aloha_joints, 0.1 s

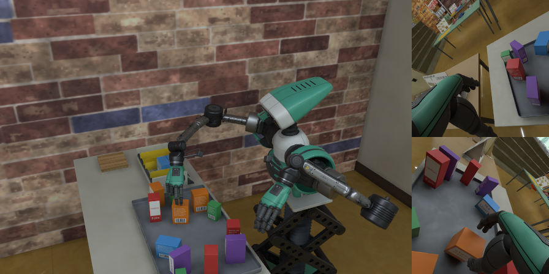R joints 109 28 -101 82 116 -52 -30, 554 19 952, 0 -1 -100, 24 97 -1, 62, tips 15 8 124, 24 85 125, 7 85 125, -10 40 66, -22 39 60. L joints 109 117 -60 144 87 -96 53, 299 402 1086, -1 1 -100, -87 -50 0, 96, tips 15 12 123, 21 -106 124, 4 -106 125, -13 -107 122, -28 -104 102. Torso joints 216. Base. Camera 723 1373 1914, -19 -88 -44, -98 21 0
[1.897, 2.047, -1.050, 2.507, 1.525, -1.669, 0.920, 1.00, 0.015, 0.012, 0.123, 0.021, -0.106, 0.124, 0.004, -0.106, 0.125, -0.013, -0.107, 0.122, -0.028, -0.104, 0.102, 1.895, 0.481, -1.756, 1.433, 2.031, -0.905, -0.515, 0.64, 0.015, 0.008, 0.124, 0.024, 0.085, 0.125, 0.007, 0.085, 0.125, -0.010, 0.040, 0.066, -0.022, 0.039, 0.060, 0.216, 0.000, 0.000, 0.000]

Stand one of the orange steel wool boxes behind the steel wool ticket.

[1.897, 2.046, -1.050, 2.507, 1.525, -1.669, 0.921, 1.00, 0.015, 0.012, 0.123, 0.021, -0.106, 0.124, 0.004, -0.106, 0.125, -0.013, -0.107, 0.122, -0.028, -0.104, 0.102, 1.858, 0.477, -1.765, 1.433, 2.005, -0.874, -0.520, 0.64, 0.015, 0.009, 0.124, 0.024, 0.084, 0.125, 0.007, 0.085, 0.125, -0.010, 0.040, 0.066, -0.021, 0.039, 0.059, 0.216, 0.000, 0.000, 0.000]
